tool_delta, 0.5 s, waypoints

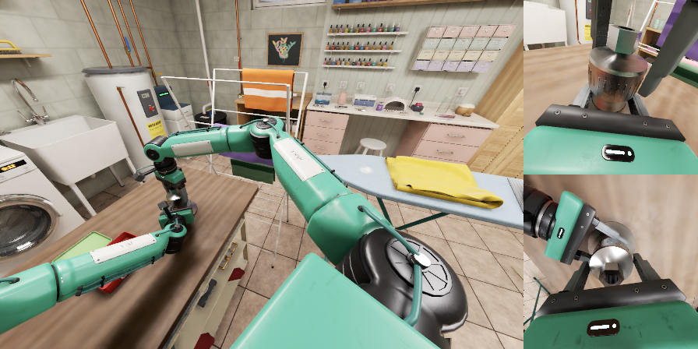R -340 480 522, 0 100 -1, -87 0 48, 83. L -344 534 526, -30 21 93, 95 0 31, 61. Base. Camera 577, 0 58 81, 100 0 0

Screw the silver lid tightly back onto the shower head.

R500500501500500503477 L500500501500500500487 B500500500
